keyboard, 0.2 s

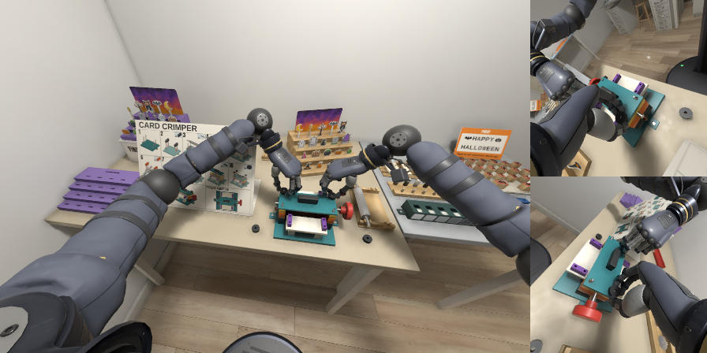R 214 411 375, 0 100 1, -97 0 23, 12, tips 18 34 123, 23 67 125, 5 56 122, -10 40 57, -21 40 52. L 60 410 391, 0 100 -1, -81 0 59, 19, tips 16 -30 124, 24 -63 125, 6 -64 126, -10 -42 59, -22 -40 53. Base. Camera 522, 0 67 74, 100 0 0

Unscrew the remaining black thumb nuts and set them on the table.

R> w1 q19 x12 thumb 3 -12 6 index 1 12 4 L> x15 thumb 0 2 1
